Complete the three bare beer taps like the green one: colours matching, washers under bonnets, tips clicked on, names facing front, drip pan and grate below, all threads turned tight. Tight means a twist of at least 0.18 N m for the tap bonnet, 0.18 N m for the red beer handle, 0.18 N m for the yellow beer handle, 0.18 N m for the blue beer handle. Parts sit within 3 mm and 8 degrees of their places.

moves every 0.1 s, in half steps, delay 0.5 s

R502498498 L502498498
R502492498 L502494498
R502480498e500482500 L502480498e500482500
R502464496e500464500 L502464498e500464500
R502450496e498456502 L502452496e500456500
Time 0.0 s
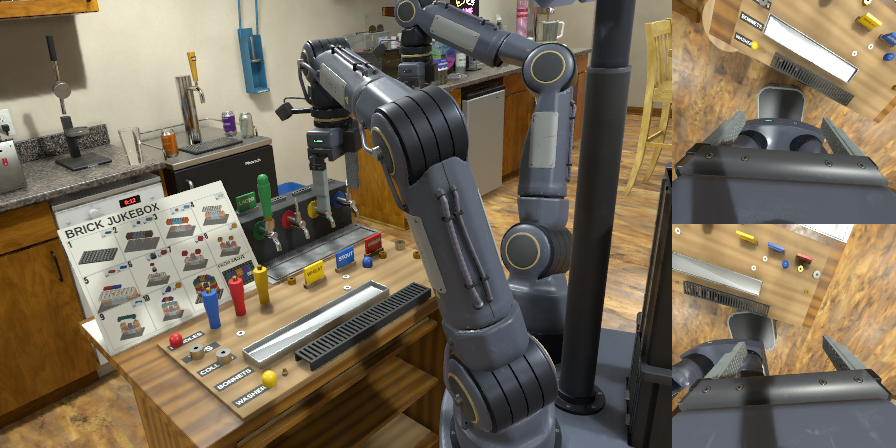C522 R544563556500600500543500590110e602536514 L498577474500600500543500590110e525535402

R502448496e496460504 L502448496e500458502
R500454498e498460502 L500454498e500460502
R500462498e500458498 L500464498e500460500
R500476496e504462496 L500478498e500464496
hold
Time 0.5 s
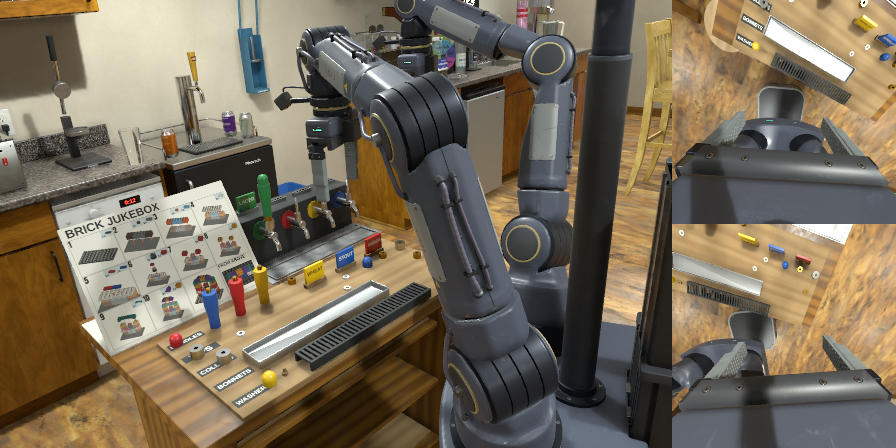C522 R544557556500600500543500590110e602533514 L499572474500600500543500590110e525531402

L502498496
hold
hold
hold
R502498498 B500499503
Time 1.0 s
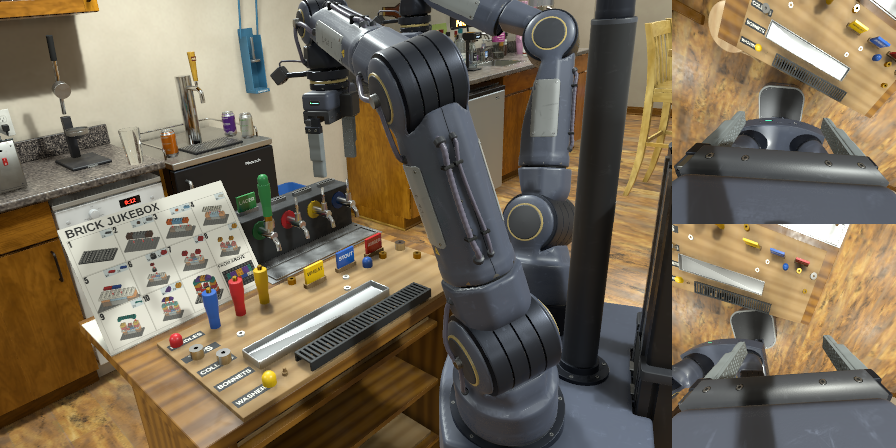C522 R544548556500600500543500590110e602521514 L498562474500600500543500590110e525519402

B500497510
B499494521
B499491533
B499487543
B499485552
B499482560
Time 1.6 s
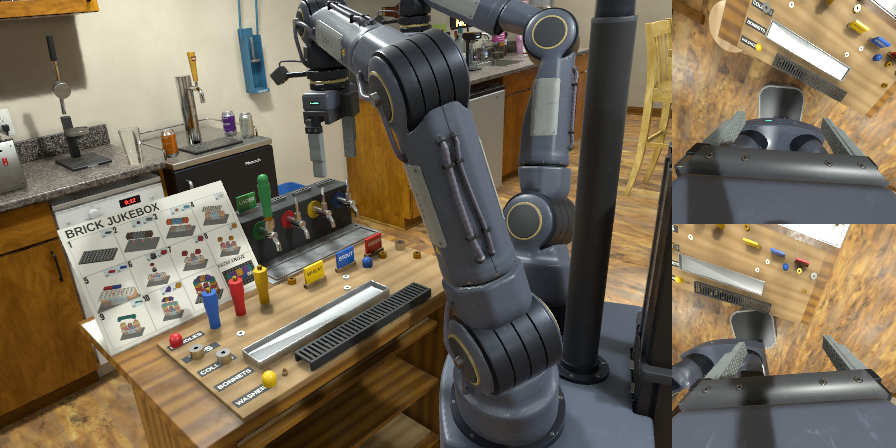C522 R543548556500600500542500591110e601521515 L498562474500600500542500591110e526519402

B499481566
B499479573
B499478577
B499477579
B499477580
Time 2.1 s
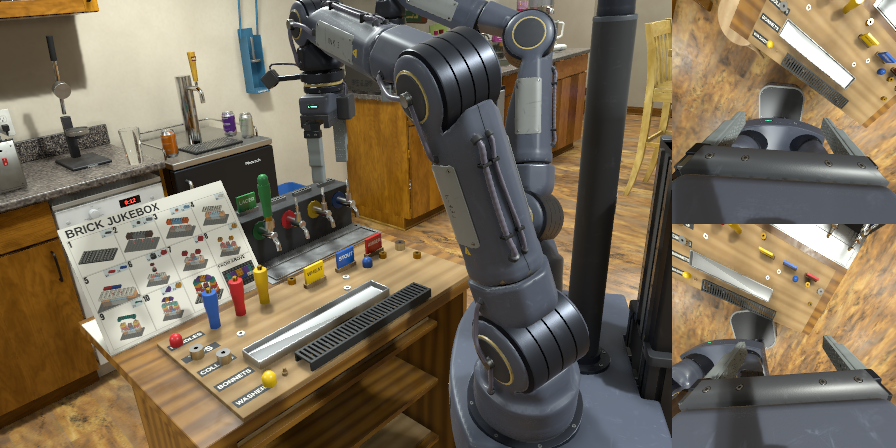C522 R526548553500600500526500597110e591521523 L496562465500600500526500597110e535519399

B499478577
B499478576
B499479572
B499482564
B499484557
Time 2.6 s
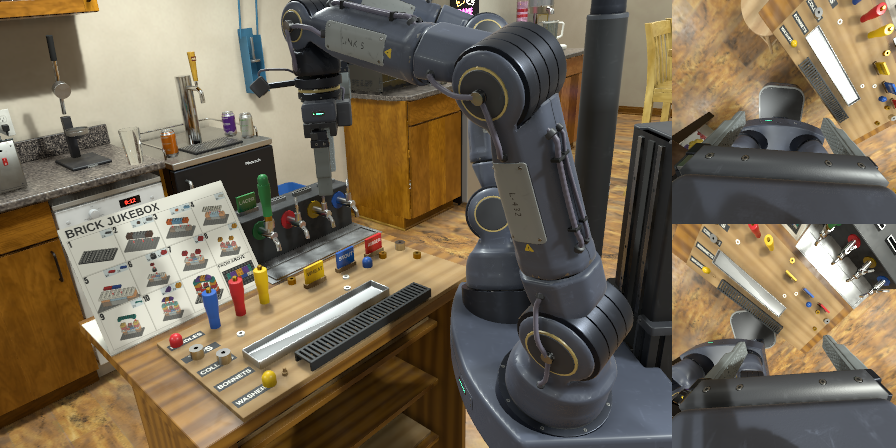C522 R502548545500600500500500600110e574521531 L495562451500600500500500600110e548519397

B499486548
B499488539
B499491530
B499495518
hold
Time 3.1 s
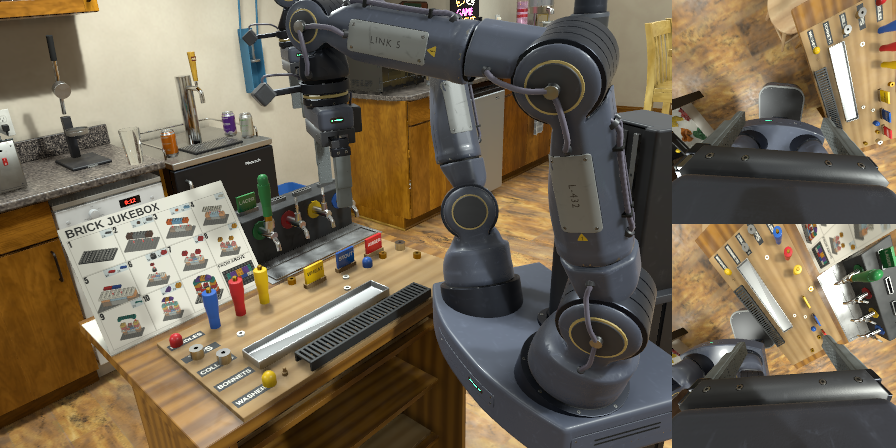C522 R480548529500600500474500597110e553521535 L498562437500600500474500596110e564519399

hold
hold
hold
R504504500 L506498496
R510526505500504500500 L517498475500498500500
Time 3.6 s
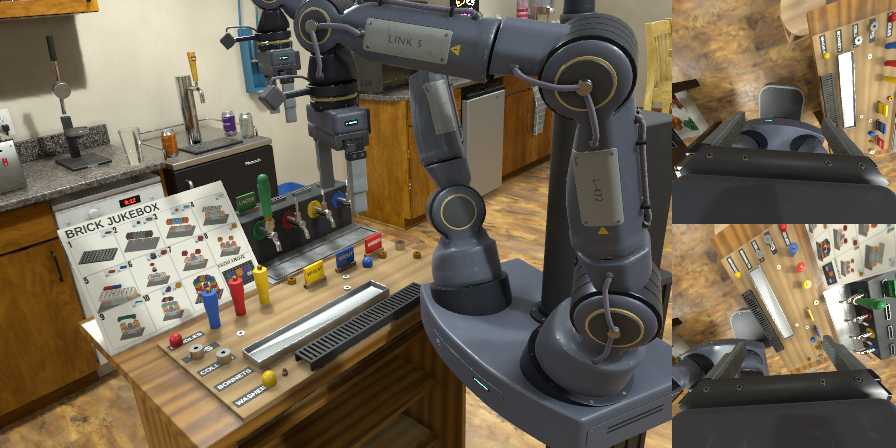C522 R472548521500600500463500593110e542521535 L501562432500600500463500593110e572519402

R517554513500508500500 L529500450500494500500
R525588521500512500500 L540500430500490500500
R530612528500516500460 L546498421500488500500
R532626532500518500460 L547498417500488500500
R532626530500518502460 L547498417500488500500
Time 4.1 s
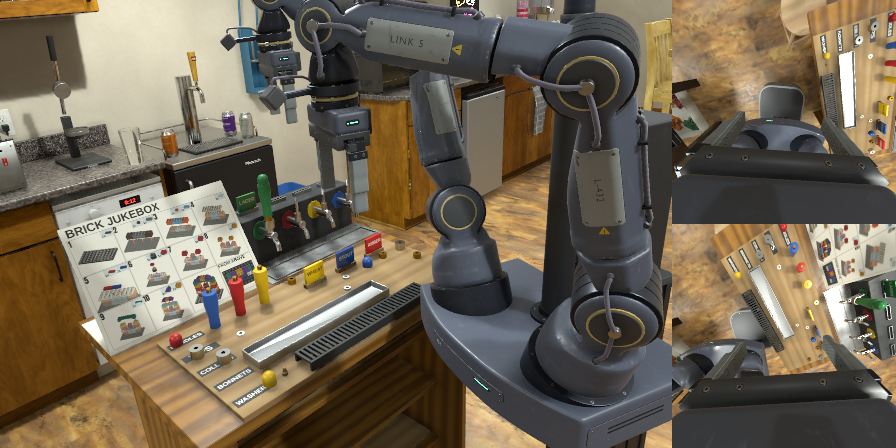C522 R473551522500600500464500593110e544521535 L502562430500600500462500593110e573519401

R532624530500516502460 L547500417500486500500
R530622532500516500460 L546500419500486500500
R530624532500518500460 L546498419500488500500
R530622530500518500461 L546498421498488500500
R532626532500518500500 L548498419498486500500
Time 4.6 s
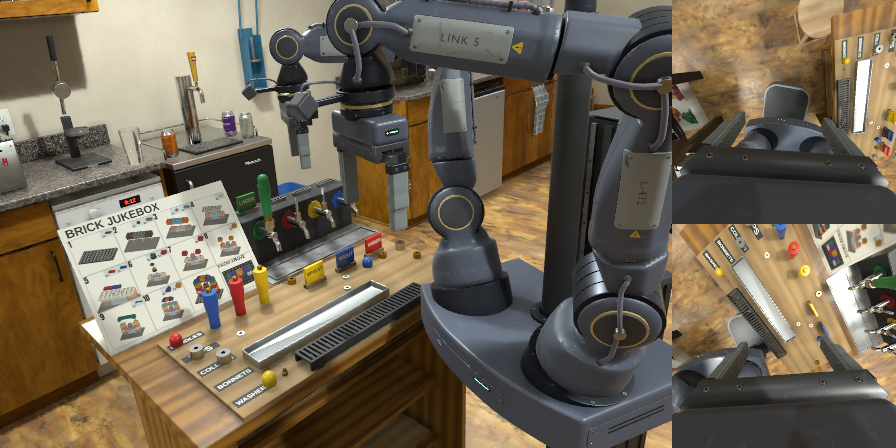C522 R480581529500600500478500598089e558520533 L513562409500600500453500588110e588519392

R530624532502516502500 L548500419500486500500
R530622530502516502500 L546500419500488498500
R530626530500518500500 L545498417500488498500
R528624530500518500500 L546498419498486500500
R526618529500516502500 L546500419498486500500
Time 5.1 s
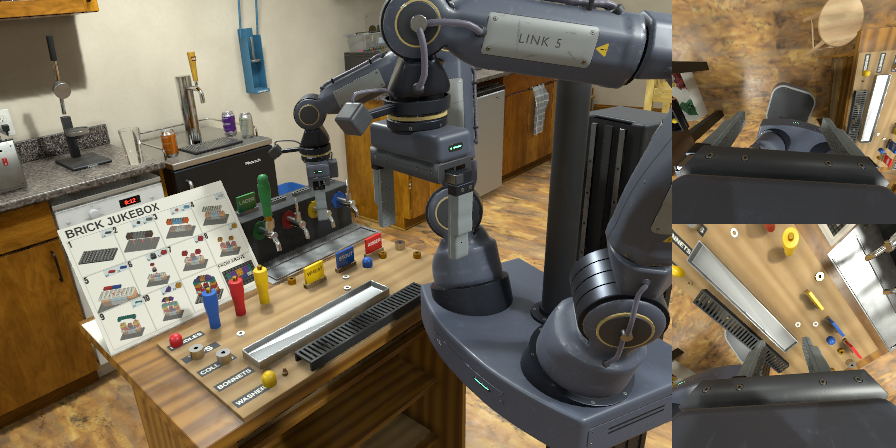C522 R488615538501600499494501600037e556519532 L525562388500600500442500582110e602520388

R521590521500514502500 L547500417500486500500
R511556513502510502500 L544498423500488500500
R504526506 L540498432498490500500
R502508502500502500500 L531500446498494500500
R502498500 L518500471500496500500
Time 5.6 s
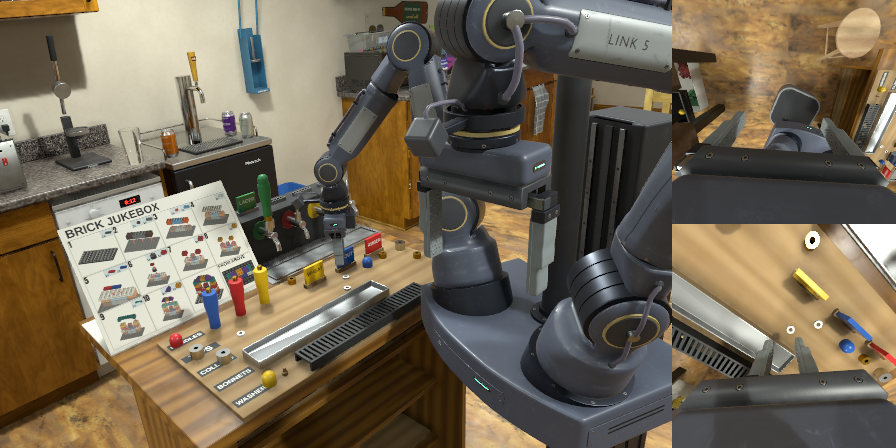C522 R494645545501600500508500600031e541522536 L536562368500600500434500575110e609522387

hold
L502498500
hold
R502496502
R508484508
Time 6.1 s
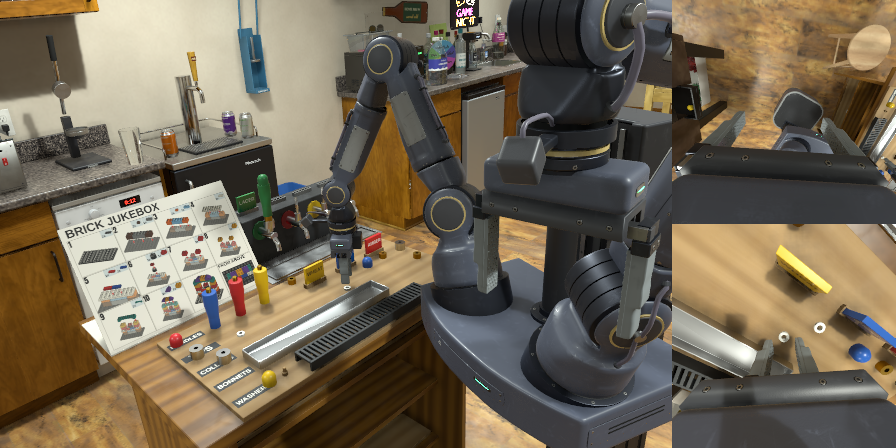C522 R497656547500600500515500599031e529527541 L546562350500600501427500569110e612522388

R517476515
R525494521
R527518522
R519518517
hold
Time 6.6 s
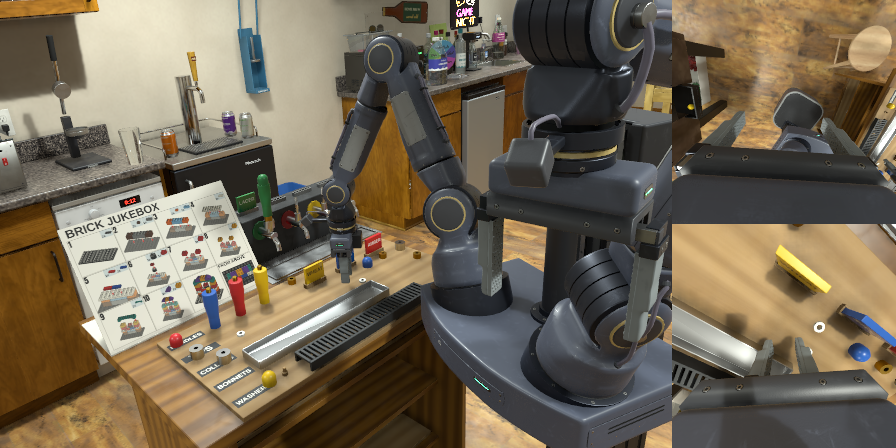C522 R497655548500600500515500599031e531526540 L546562350500600500427500568110e612522388

hold
R502500500
hold
R502498502500502500500
R506484506500514500500
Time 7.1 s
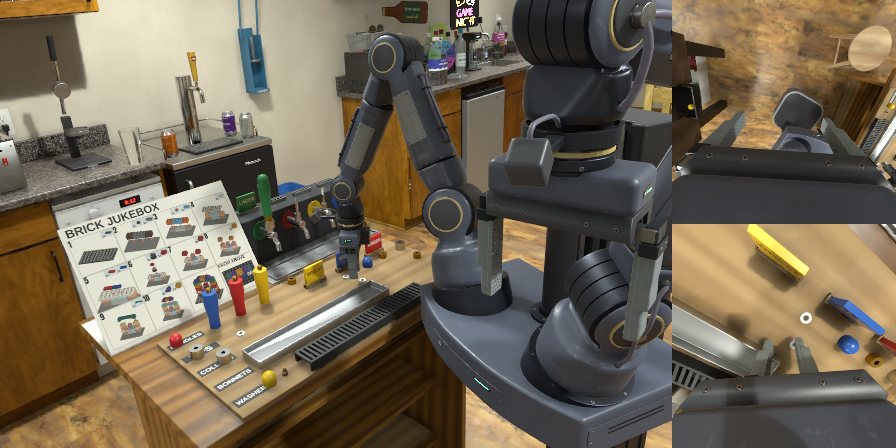C522 R502656552500600500515500599031e532526541 L546562350500600500427500568110e612522388

R515474511500528500500
R521494515500534500500
R523518517500532500500
R517520513500520500500
hold
R502500500
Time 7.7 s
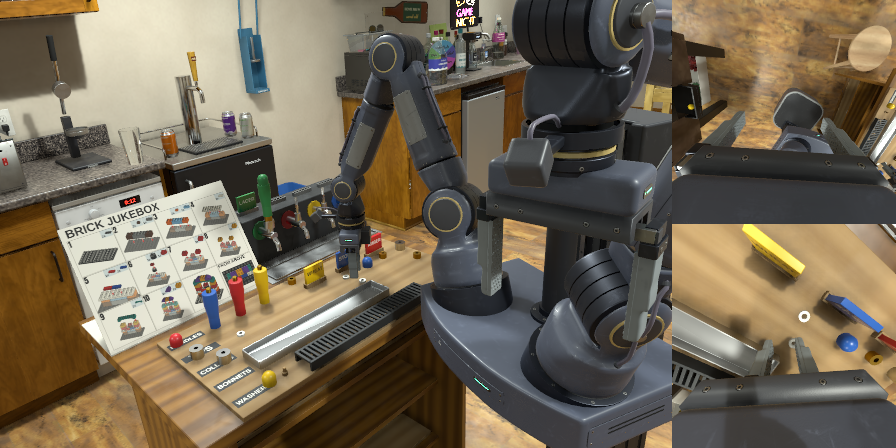C522 R503654553500600500522500598031e535525540 L546562350500600500427500568110e612522388

hold
R500502500
R500516500
R502530498
R502532498
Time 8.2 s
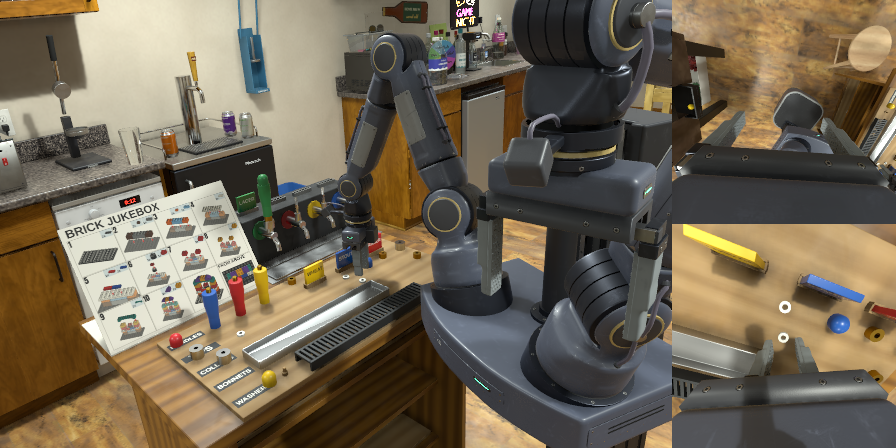C522 R506656556500600500539500592031e534526541 L546562350500600500427500568110e612522388

R502524500
R502512502
hold
hold
R500500498500502500479
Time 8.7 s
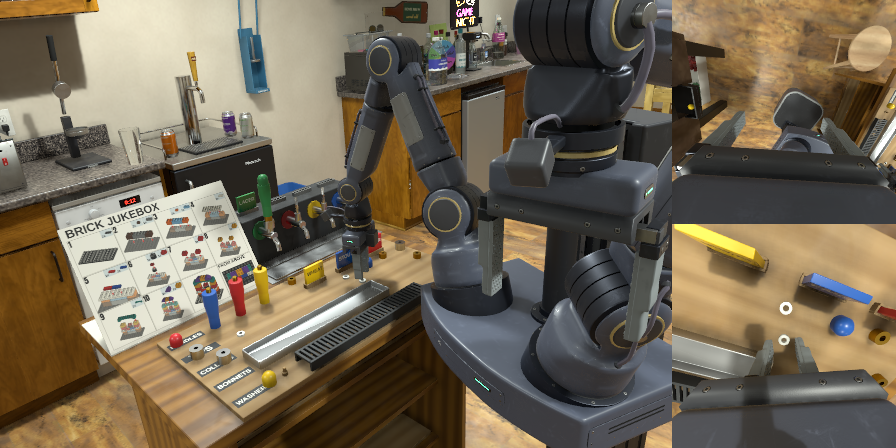C522 R506660555500600500539500592031e530528543 L546562350500600500427500568110e612522388

hold
hold
R502498500
hold
hold
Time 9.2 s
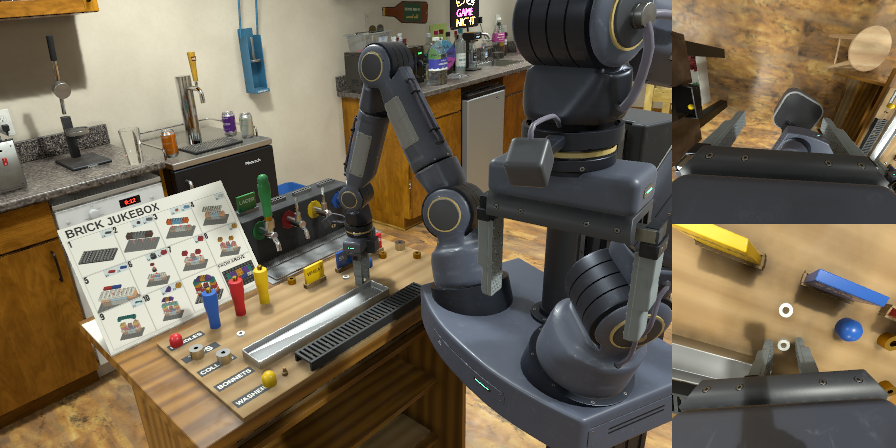C522 R506663555500600500540500592031e527530544 L546562350500600500427500568110e612522388

hold
hold
R498474504
R495444510
R478422529
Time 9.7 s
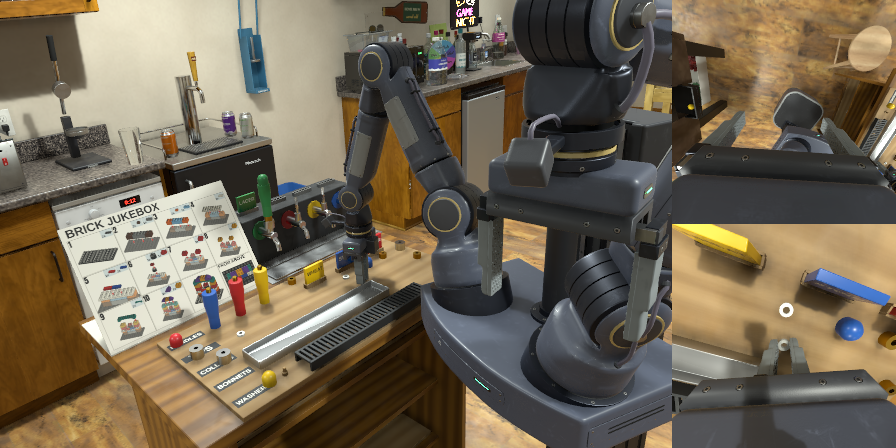C522 R506663555500600500540500592016e527530544 L546562350500600500427500568110e612522388

R459414550
R446418567
R438426576
R435434582
R433438584
R433440586e469520526
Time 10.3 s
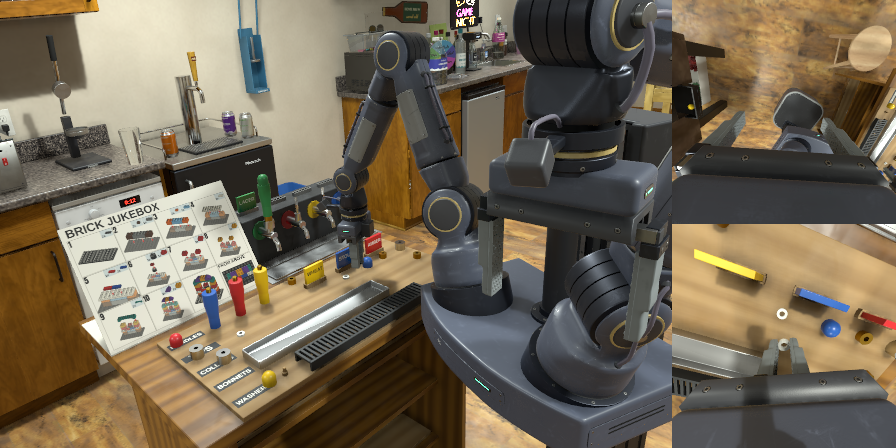C522 R503651560500600500540500592016e535525540 L546562350500600500427500568110e612522388

R433440586
R431442588
R431446584
R440460573
R451472561
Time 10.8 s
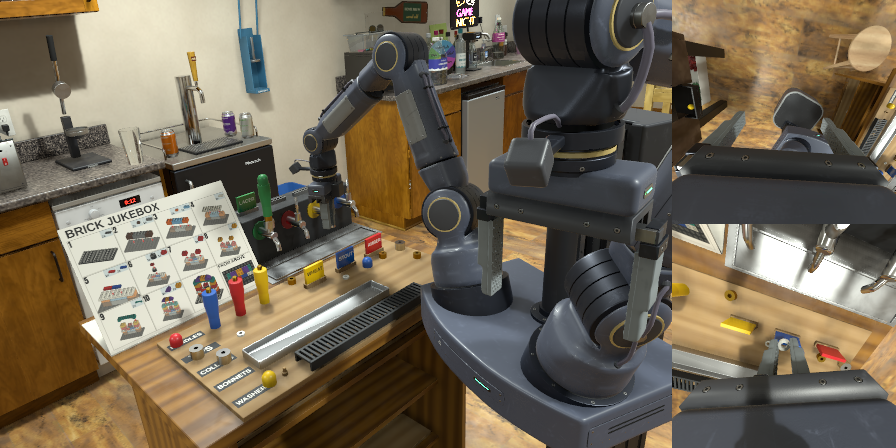C522 R484630583500600500540500592016e533527542 L546562350500600500427500568110e612522388

R468490542502500502500
R483504523
R494506508
hold
R502498500
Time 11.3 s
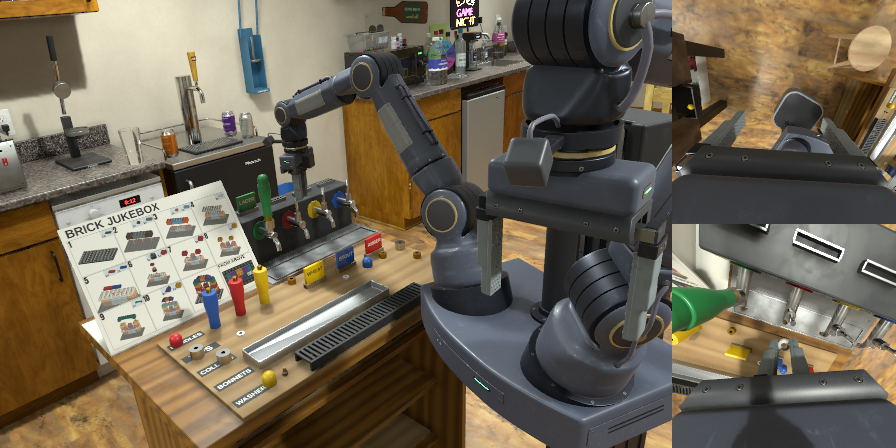C522 R468619602501600499540500592016e522535550 L546562350500600500427500568110e612522388

hold
hold
hold
R502502498
R502506500
R502508500
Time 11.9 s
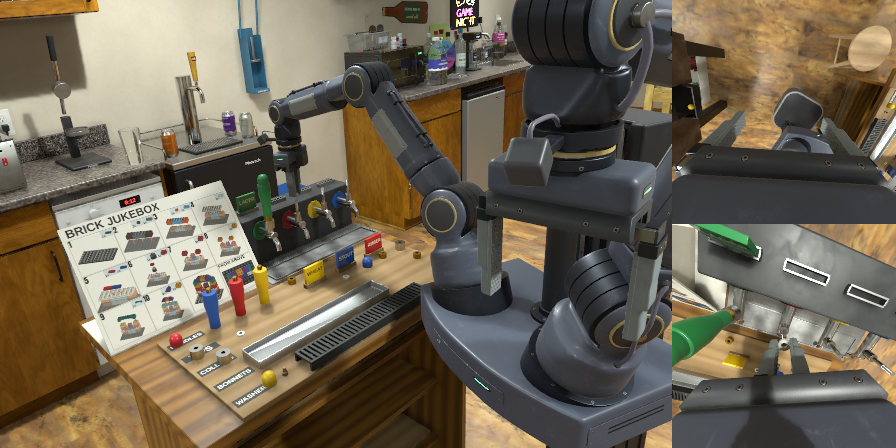C522 R464619607500600500540500592016e518540553 L546562350500600500427500568110e612522388

R502508500
R502508500
R502508498504500500500
R502508498508500498500
R502506496508500496500
R502508496506500498500
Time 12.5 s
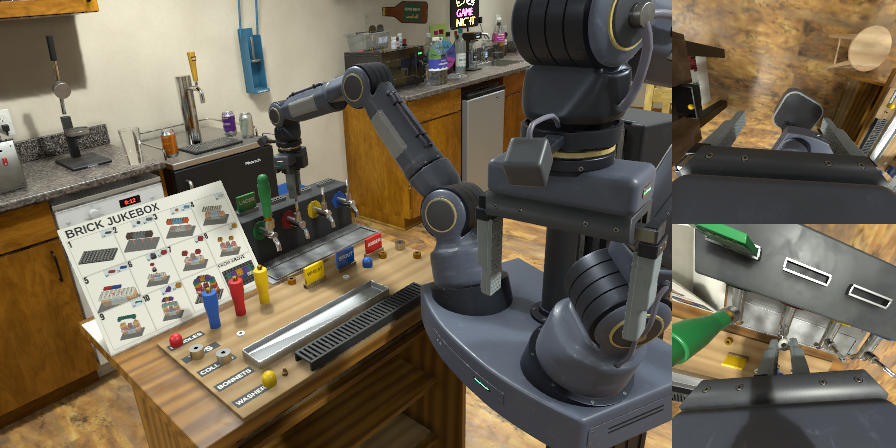C522 R464620607500600500540500592016e517540553 L546562350500600500427500568110e612522388

R502510496506500498500
R500510496
R500510496
R500510496
R502510498496498502500
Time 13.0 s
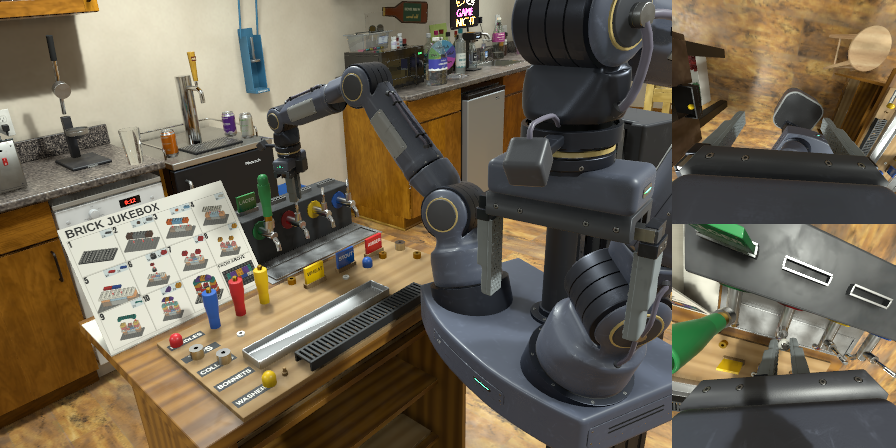C522 R464623607502600505540494592016e517540552 L546562350500600500427500568110e612522388

R502510498492498504500
R502510498490500505500
R502510500490500505500
R502510500
R502510500
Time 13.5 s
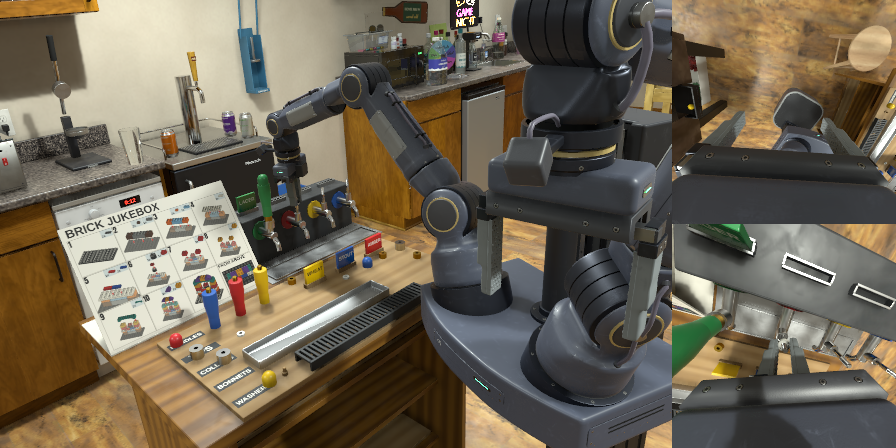C522 R464626607503600507540492591016e516540552 L546562350500600500427500568110e612522388

R502510500498500500500
R502510500
R502510500
R502508500
R502506500
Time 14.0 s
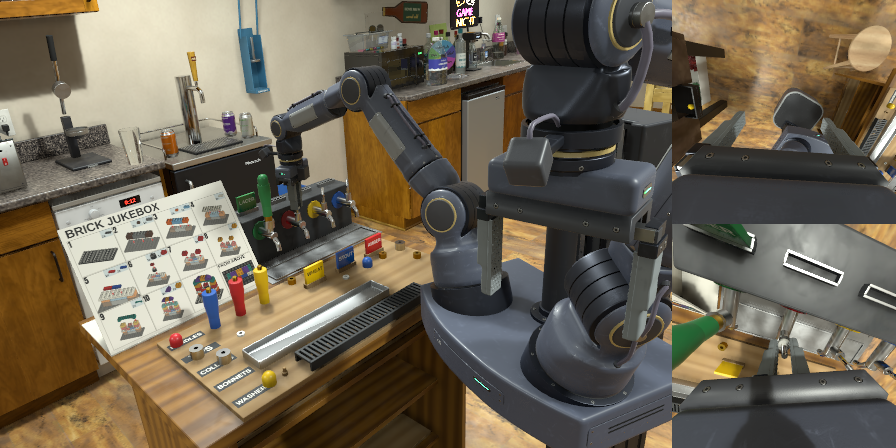C522 R464629607500600501539499592016e516542555 L546562350500600500427500568110e612522388

hold
hold
hold
R502500498500500500515
hold
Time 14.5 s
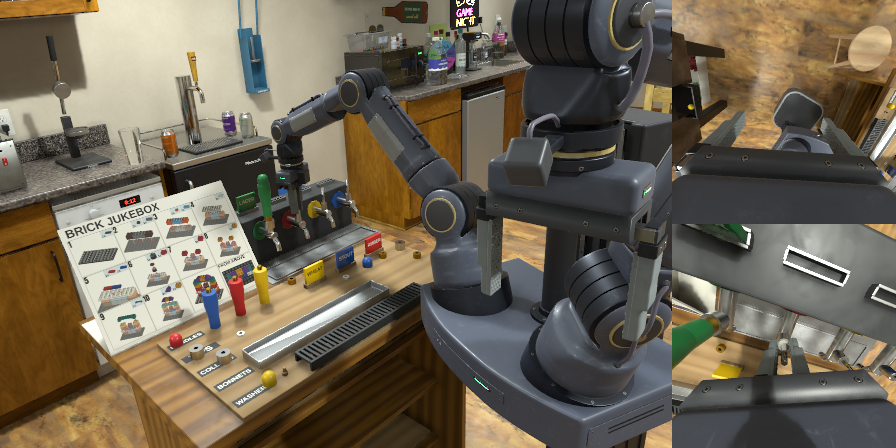C522 R464632607500600500539500592016e515544555 L546562350500600500427500568110e612522388

hold
hold
hold
hold
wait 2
R504496500
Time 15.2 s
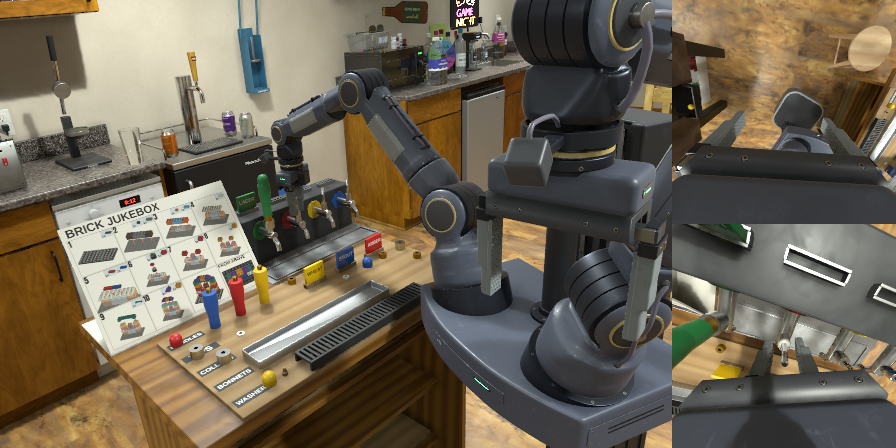C522 R464632607500600500539500592031e515544555 L546562350500600500427500568110e612522388

hold
R504496500
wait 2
R510476491500506500500
R519456479500512500500
R544456455502518500500
R564474432500522500500
R575494414500522500500
R573514406500522500500
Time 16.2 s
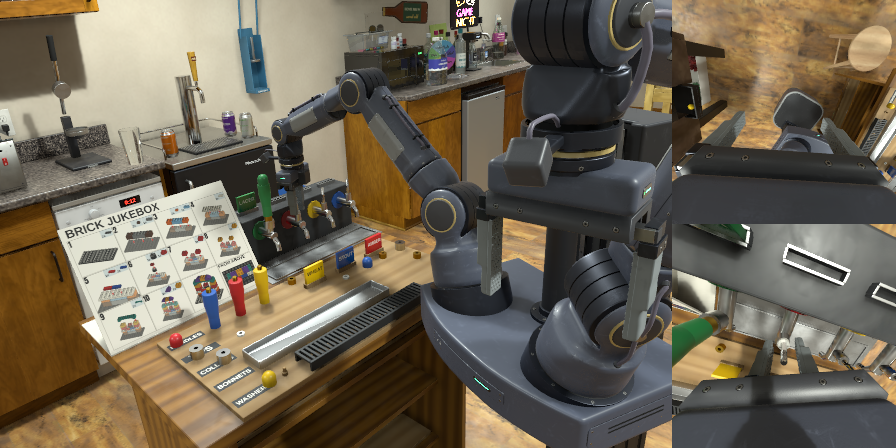C522 R464632607500600500540500592031e516542555 L546562350500600500427500568110e612522388

R569532402500522500500 L502500500
R563544406498522500500
R557560409498522500500
R547570417500522500500
R538586434500522498500
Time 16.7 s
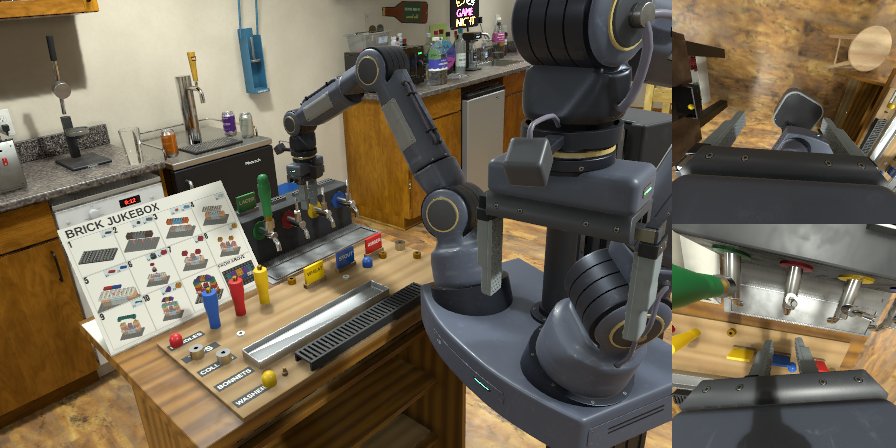C522 R476625593500600501554500584031e527530546 L546562350500600500427500568110e612522388

R527592454498522498500
R517578475498518500500
R507554490500514502500
R504526498500508500500
R502506500
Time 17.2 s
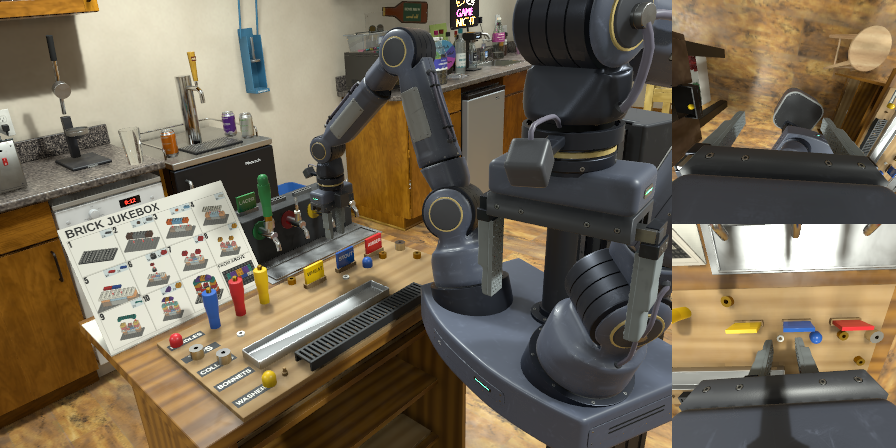C522 R493641567499600501572500570031e536524539 L546562350500600500427500568110e612522388

hold
hold
R500516500
R500532500e479518519
R500532500
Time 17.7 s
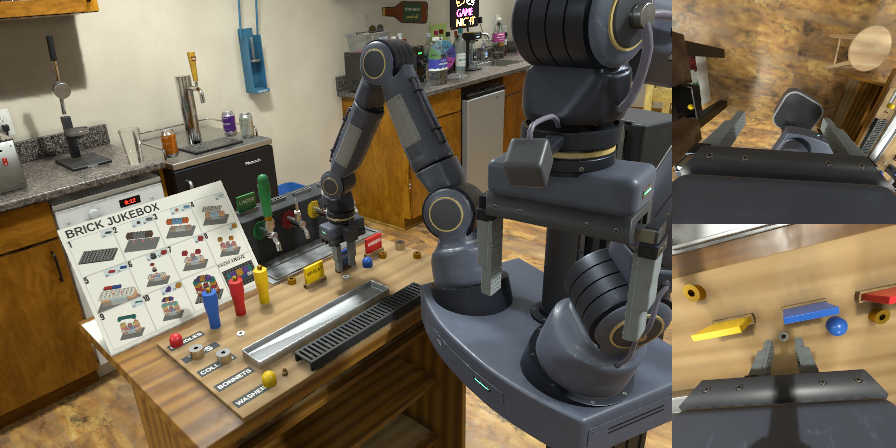C522 R496656562500600500580500560031e528528542 L546562350500600500427500568110e612522388

R500524502
R502512500
hold
hold
R500500500500500502479
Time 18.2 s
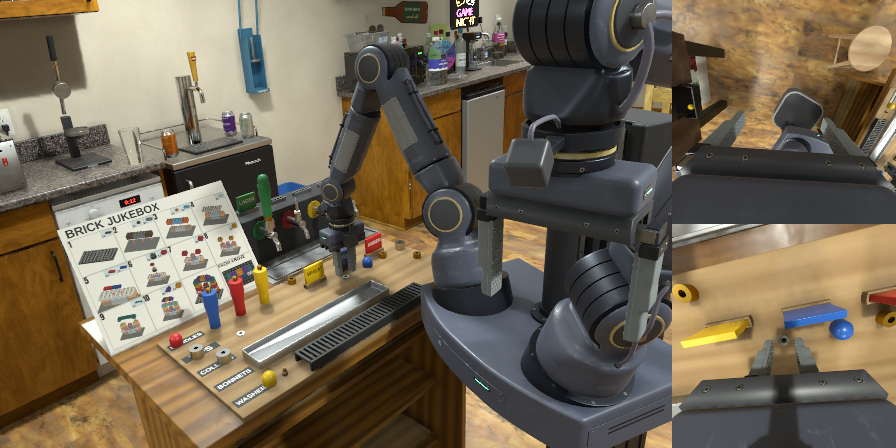C522 R496661562500600500580500560031e525531544 L546562350500600500427500568110e612522388

hold
hold
hold
hold
R502498500
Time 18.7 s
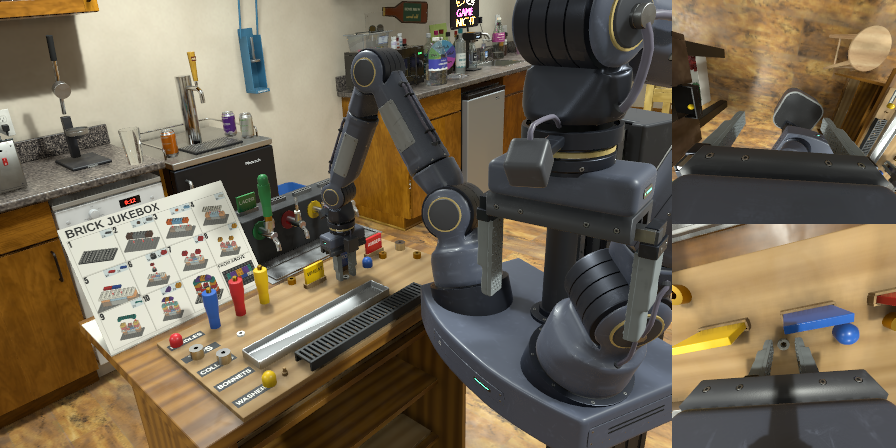C522 R496663562500600500580500560031e523533546 L546562350500600500427500568110e612522388

hold
hold
hold
hold
hold
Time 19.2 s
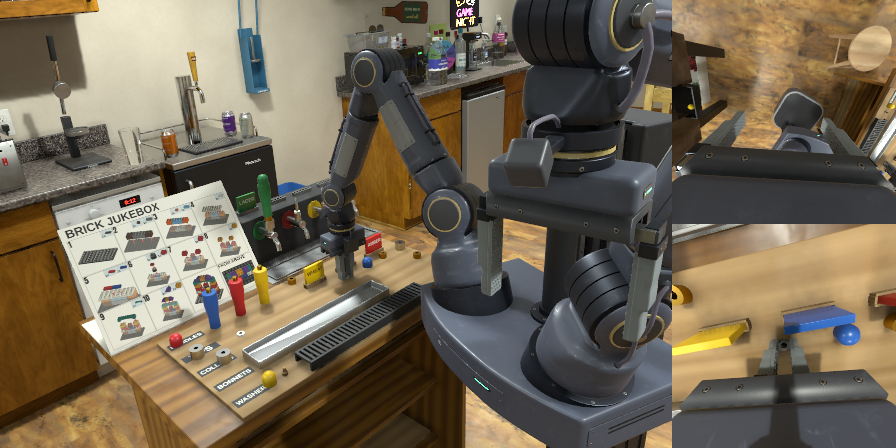C522 R496663562499600500580500560016e523533546 L546562350500600500427500568110e612522388

R500500500
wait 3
R502470502
R500438506
R497406520
R494392536
R488392563
R485408585500500498500
R480426603
R476438614
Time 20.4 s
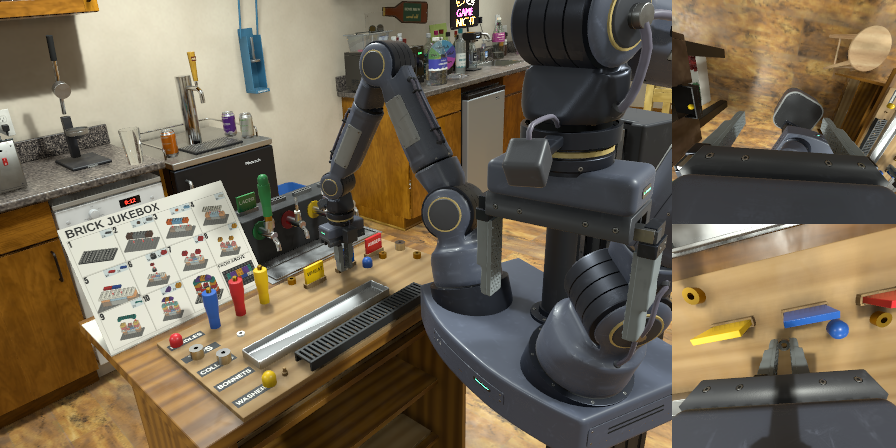C522 R495652564499600500580500560016e531527542 L546562350500600500427500568110e612522388

R477454618
R475458624
R477466621
R478470613
R481476595
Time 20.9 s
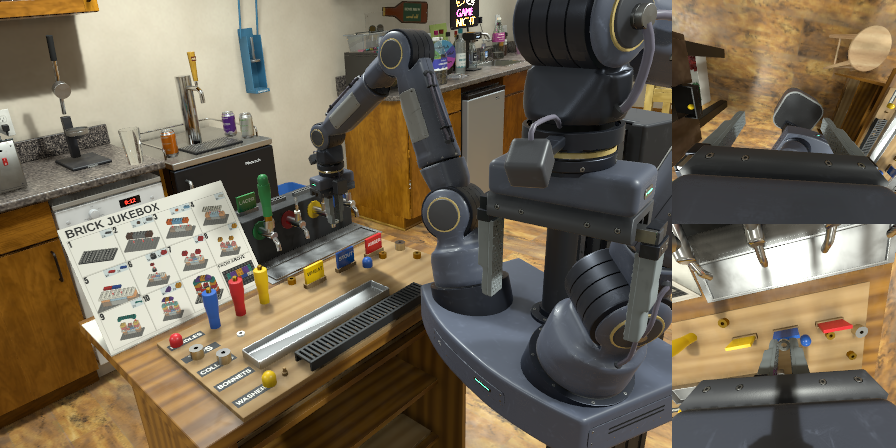C522 R491630584500600500580500560016e537524539 L546562350500600500427500568110e612522388

R486484571
R491492547
R495498526
R499500512
hold
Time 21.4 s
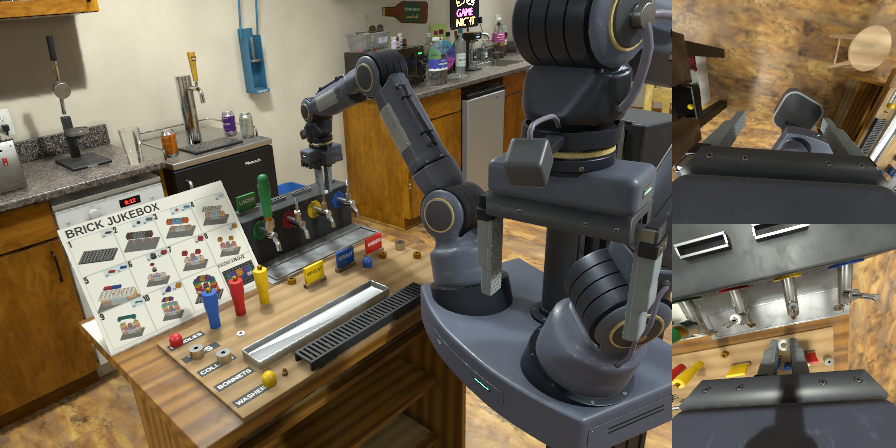C522 R484619617500600499580500560016e523537554 L546562350500600500427500568110e612522388

hold
hold
hold
hold
hold
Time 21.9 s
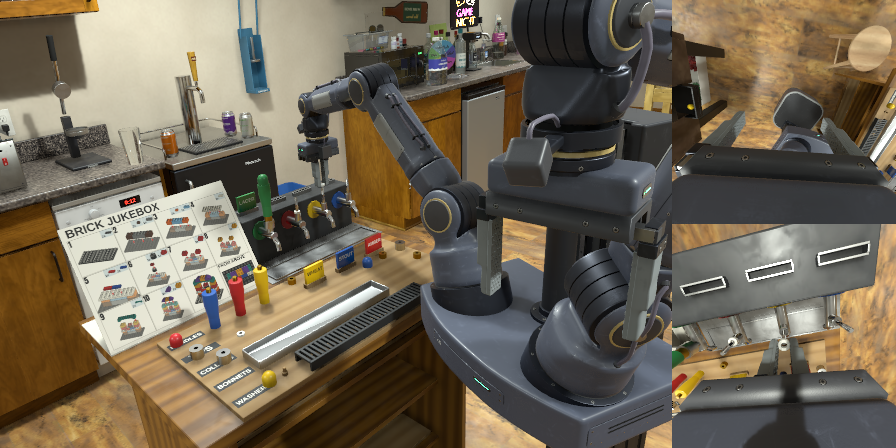C522 R482619624500600500580500560016e520542558 L546562350500600500427500568110e612522388

hold
R504498498
R504500498
R502502498
R502506500
R502508500
R502508500
R502508498502500498500
R500510498504500496500
R500510498504500494500
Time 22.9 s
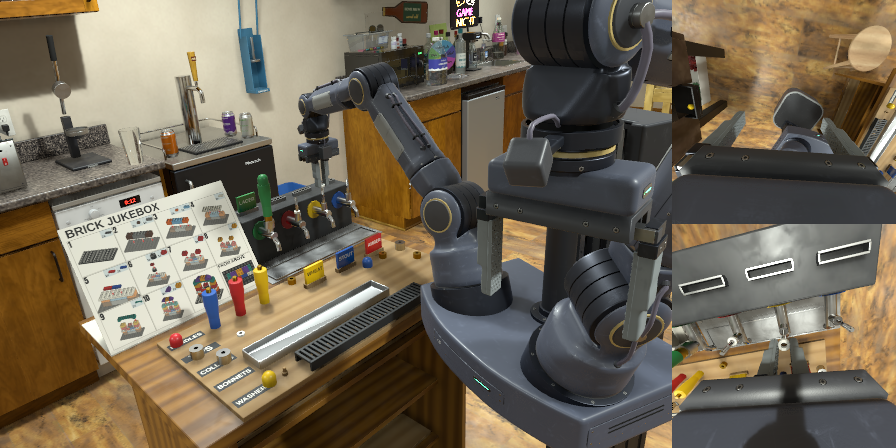C522 R482620624500600500580500560016e520542558 L546562350500600500427500568110e612522388

R500508498504500494500
R500508498504500494500
R500508496504500496500
R500508496
R500508498
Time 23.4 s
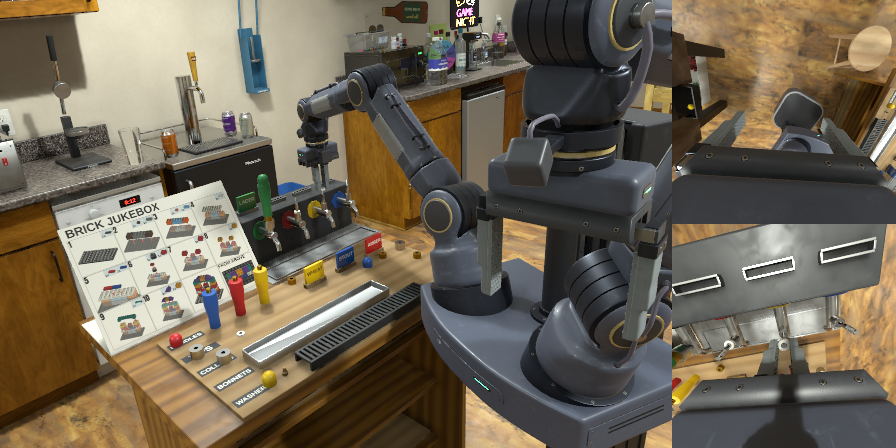C522 R482623624503600502580496560016e519543558 L546562350500600500427500568110e612522388

R500510498498500502500
R500510498496500504500
R502510500494500508500
R502510500495500510500
R504510500494500508500
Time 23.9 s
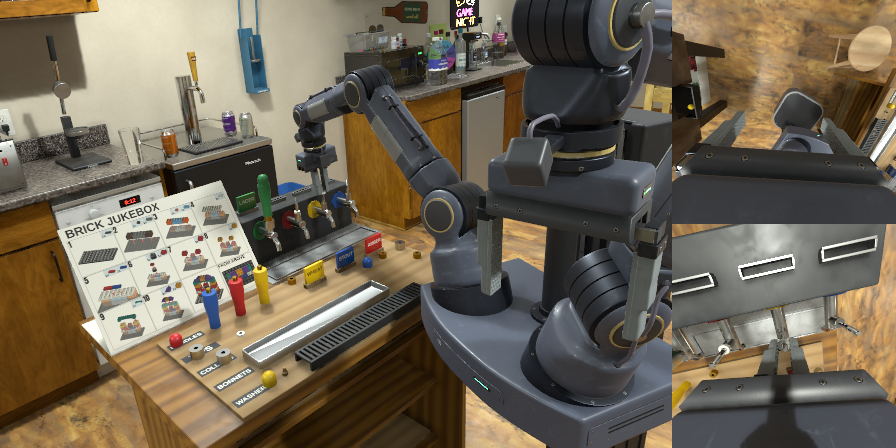C522 R482625624507600505580492559016e518543557 L546562350500600500427500568110e612522388

R504508500
R502510500
R500510498
R502510498
R502508500
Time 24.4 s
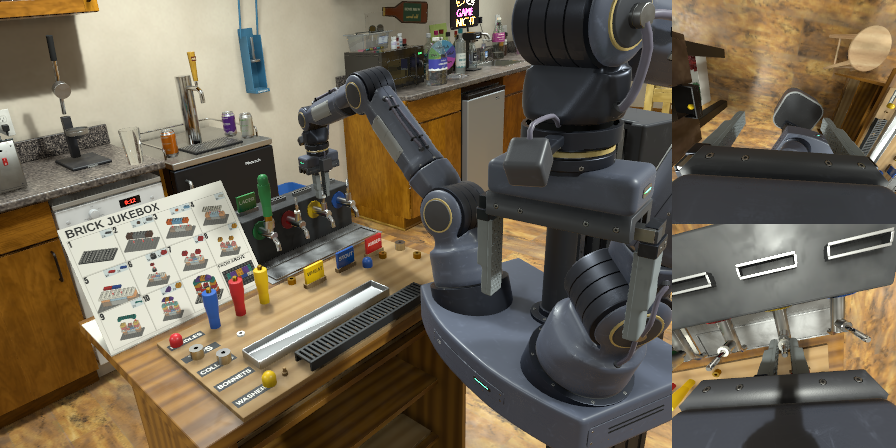C522 R482628624500600500580500560016e519544559 L546562350500600500427500568110e612522388

R502508500
hold
hold
R502500498500500500515
hold
